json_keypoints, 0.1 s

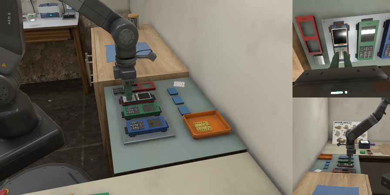R 385 -252 36, 0 0 -100, -54 -84 0, 14. Camera -47 -774 469, 59 59 -55, 70 -71 -1
{"arm": {"points": [384.7, -251.9, 155.7, 394.2, -237.7, 35.7, 375.6, -266.6, 35.7]}}

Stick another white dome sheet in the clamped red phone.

{"arm": {"points": [391.0, -226.9, 166.4, 400.6, -212.8, 46.4, 381.9, -241.6, 46.4]}}
